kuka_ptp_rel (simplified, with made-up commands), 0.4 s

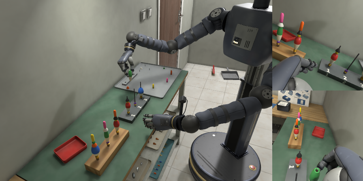R joints 48 29 -12 71 58 -80 -2, 669 -278 220, -7 37 -93, 97 25 2, 8, tips 15 31 125, 15 62 125, 7 45 62, -10 43 55, -22 42 51. L joints 55 15 -57 40 121 -49 -19, 665 14 111, -30 -79 -54, -92 38 -4, 96, tips 15 12 123, 21 -106 124, 4 -106 125, -12 -107 122, -28 -104 102. Torso joints 803. Base. Camera 1077 660 755, -36 -76 -54, -89 46 -5

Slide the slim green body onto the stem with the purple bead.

R: PTP_REL {A1 0.84, A2 -3.42, A3 -2.44, A4 -1.21, A5 -2.15, A6 1.66, A7 0.89}
R: GRIP(0.0)
L: PTP_REL {A1 0.06, A2 -0.15, A3 0.04, A4 -0.32, A5 0.04, A6 -0.10, A7 -0.15}
